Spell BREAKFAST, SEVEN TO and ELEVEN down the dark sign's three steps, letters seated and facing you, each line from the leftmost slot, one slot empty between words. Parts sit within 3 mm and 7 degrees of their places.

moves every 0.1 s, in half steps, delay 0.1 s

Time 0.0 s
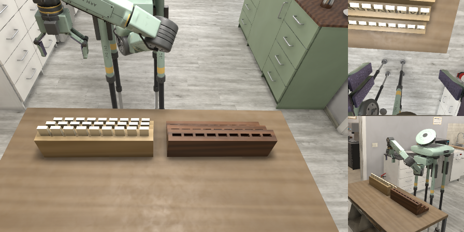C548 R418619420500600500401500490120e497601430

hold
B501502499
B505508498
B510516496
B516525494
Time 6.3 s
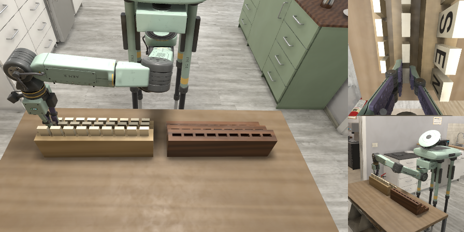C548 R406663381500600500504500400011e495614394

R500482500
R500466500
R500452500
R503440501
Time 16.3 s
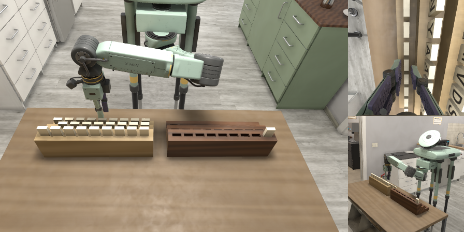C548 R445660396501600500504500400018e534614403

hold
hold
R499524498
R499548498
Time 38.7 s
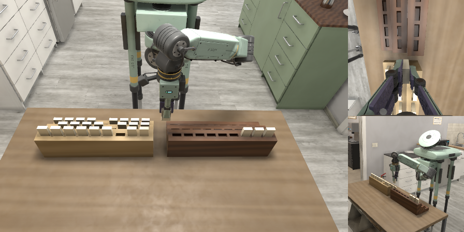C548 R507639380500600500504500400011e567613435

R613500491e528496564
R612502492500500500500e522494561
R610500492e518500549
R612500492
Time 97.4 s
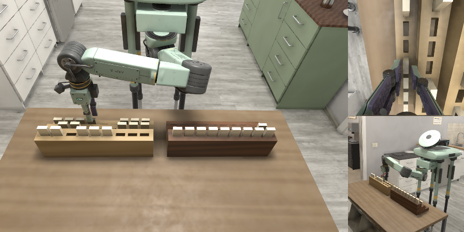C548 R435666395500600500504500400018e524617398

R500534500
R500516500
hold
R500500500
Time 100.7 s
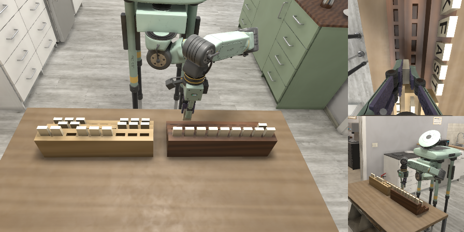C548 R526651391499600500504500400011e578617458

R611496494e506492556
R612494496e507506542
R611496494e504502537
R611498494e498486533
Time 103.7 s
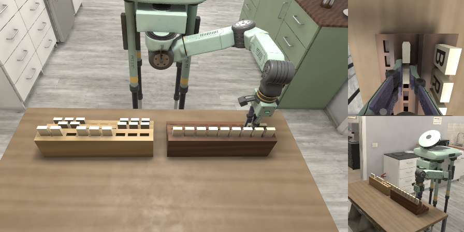C548 R583663389500600500504500400012e582621477

hold
R500492500
R500474500
R495450498
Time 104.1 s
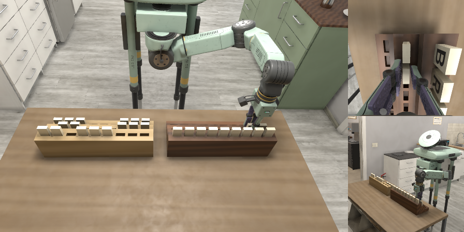C548 R583663389500600500504500400018e582621477

R477426496
R453420494
R424438489e488474477
R399462487e494490469
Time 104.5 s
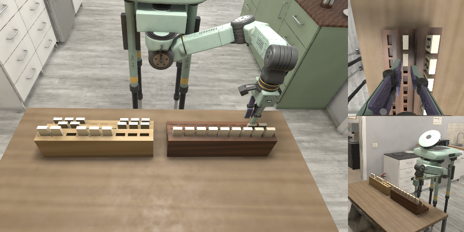C548 R578649388500600500504500400018e579614475

R387482484e496496463
R387490484e495496462
R385494485e491494455
R387494484e486486453
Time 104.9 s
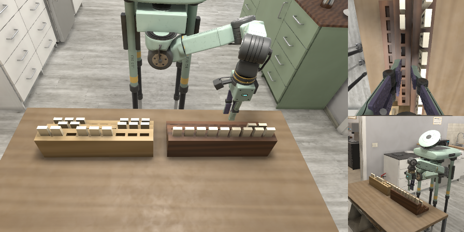C548 R556643385501600500504500400018e578612468

R387494484e482486446
R387492484e481488440
R384492484
R387492484
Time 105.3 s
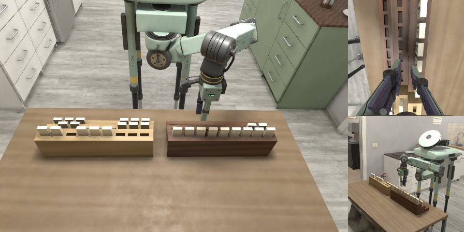C548 R531642382501600500504500400018e574609456

R387494484e463480436
R387494484e461498421
R388494483e457498421
R384492484e449502414
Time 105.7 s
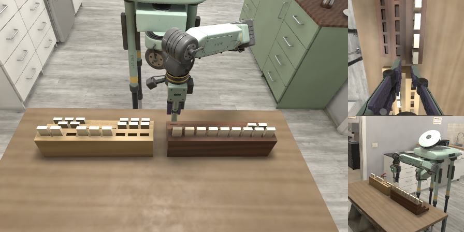C548 R507640379501600500504500400018e566605441

R388492486e443500420
R389494485e434492429
R387492484e428500426
R385492485e422506424
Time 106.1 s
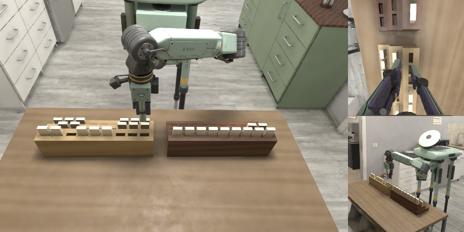C548 R483639375501600501504501400018e553604424

R384494484
R391500484e416496446
R399512487e421520443
R416528489e437528452
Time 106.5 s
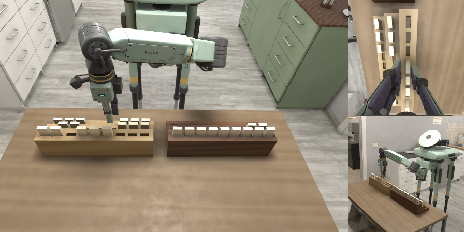C548 R458637372501600501504501400018e535603410

R454538491
R484534495
R499518498
hold
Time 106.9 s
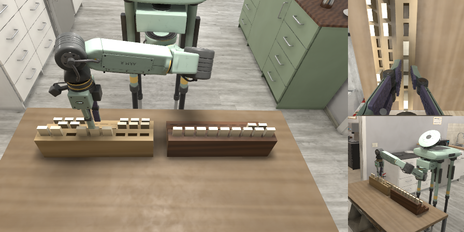C548 R446644370500600500504500400018e526608403

hold
hold
hold
R501526502
R501548502
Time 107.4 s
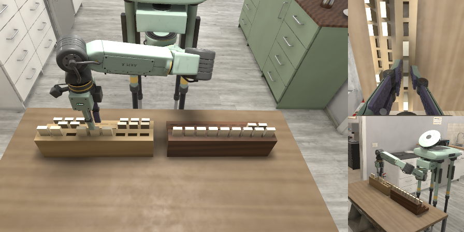C548 R446645370500600500504500400018e527608403

R502550499
R500532500
R500516500
R500504500
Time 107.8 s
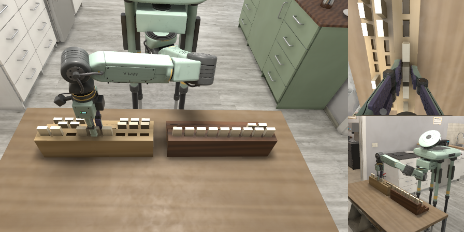C548 R446654371500600500504500400018e529612402

R500500500
R500500500500500500482
R500500500
hold
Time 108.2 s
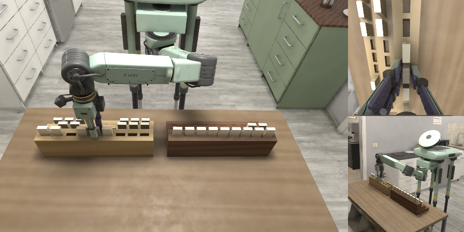C548 R446654371500600500504500400017e529613401

hold
hold
hold
R500496500
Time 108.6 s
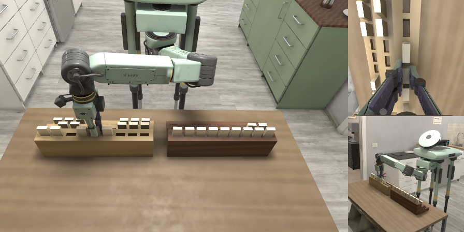C548 R446654371500600500504500400011e529613401

R500482500
R500466500
R500450500
R503440501
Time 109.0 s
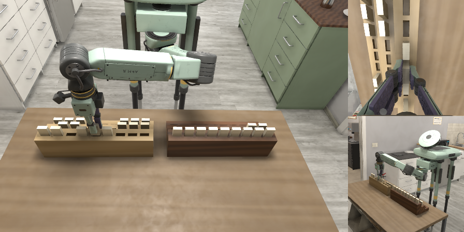C548 R446649371500600500504500400011e528611402

R513430502
R530428504
R561444508
R591470512
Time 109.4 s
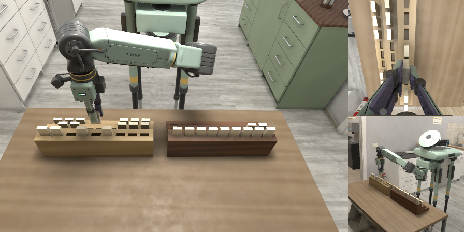C548 R451635371500600500504500400011e528605405

R606496515
R608510514
R608516514
R609516516
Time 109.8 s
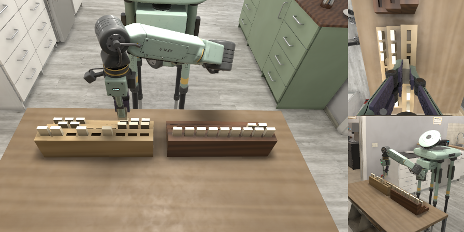C548 R473634374500600500504500400011e544607413

R607516517
R611518515e572508573
R608518514e565504578
R606516515e556502581
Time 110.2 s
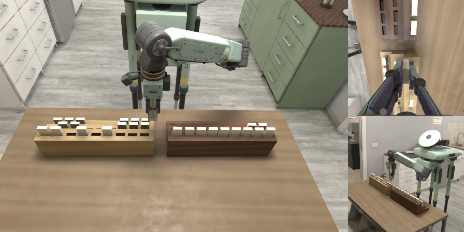C548 R496637377500600500504500400011e560612426

R606516515e550504582
R609514516e546508580
R606514515e536500578
R608516514e531504577
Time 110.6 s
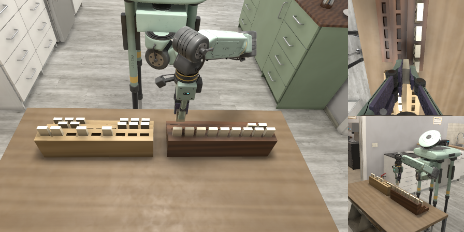C548 R519641381500600500504500400011e572613443

R606514515e524502573
R608516514e519500572
R606514515e517508561
R606516515e517518552
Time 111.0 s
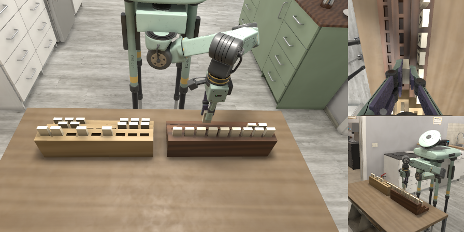C548 R542644384500600500504500400011e577614459

R606518515e508502553
R606522515e504500550
R594530513e509516538
R581544511
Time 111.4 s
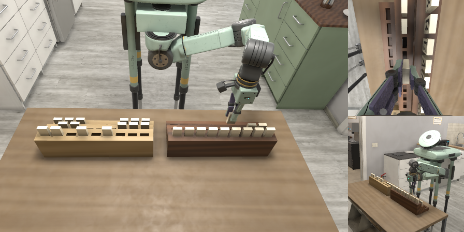C548 R564648387500600500504500400011e580616470

R551546506
R517536502
R500520500
hold
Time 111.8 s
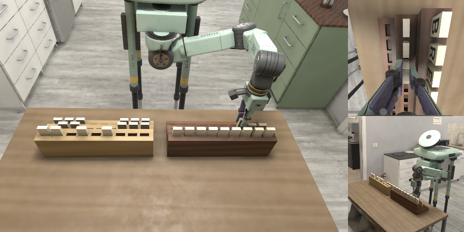C548 R573657389500600500504500400011e582621474

hold
hold
R500502500
R500506500
R500510500
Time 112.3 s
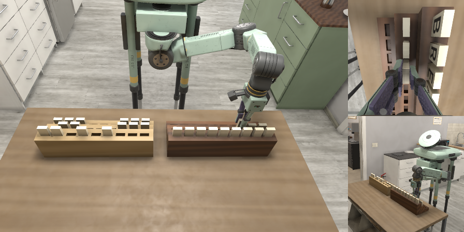C548 R573658389500600500504500400011e582622475

R500512500
R500512500
R500512500
R500512500
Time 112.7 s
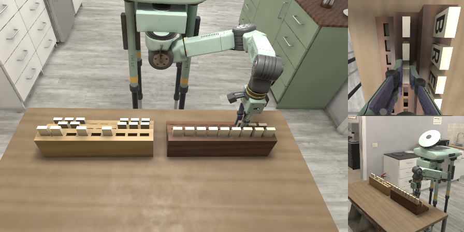C548 R573660388500600500504500400011e583623475

R500512500e499498507
R500512500e498494505
R500510500e498494505
R500508500e499498503
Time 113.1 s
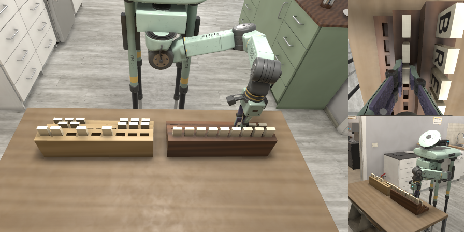C548 R573663388500600500504500400011e583623476

Re499498503
hold
hold
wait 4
R500502500500500500510
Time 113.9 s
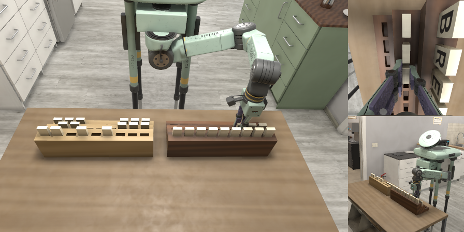C548 R573663389500600500504500400011e582622476

R500502500500500500507
hold
hold
R500494500
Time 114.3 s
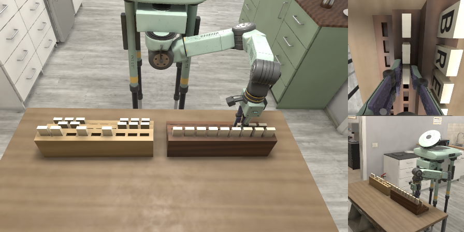C548 R573664389500600500504500400018e582623476

R500478500
R497456499
R483430498
R460418494
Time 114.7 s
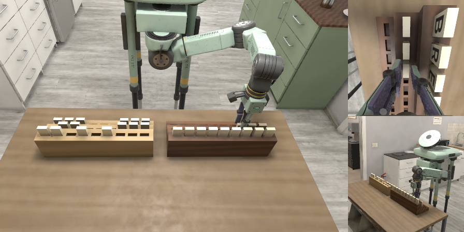C548 R573657389500600500504500400018e582620476

R429434491
R405458488e487476468
R395480487e491486462
R390490487e493496454
